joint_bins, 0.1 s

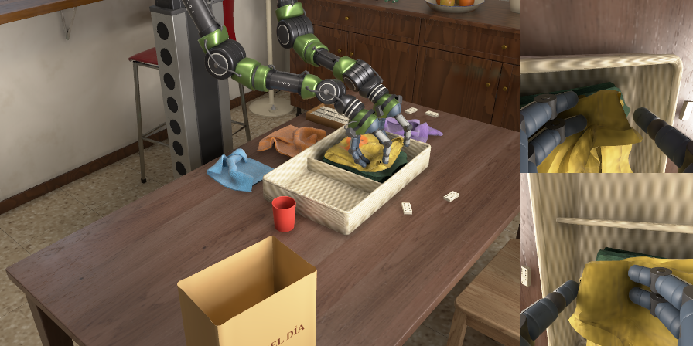R joints -16 20 67 -20 -26 -161, 708 -70 78, 37 0 -93, -92 -15 -37, 47, tips 0 -35 145, 12 29 145, -12 29 144. L joints -17 19 67 -27 -28 -152, 703 72 76, 38 2 -93, 92 -10 38, 48, tips 0 35 145, 12 -35 146, -12 -26 144. Torso joints 665. Base. Camera 1394 -1301 864, -58 63 -51, 75 66 -4

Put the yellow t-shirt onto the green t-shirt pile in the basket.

128 129 128 129 128 127 114 128 128 128 128 129 128 128 128 128 128 129 128 128 128 127 118 128 128 128 128 128 128 128 127 128 128 128 128 128
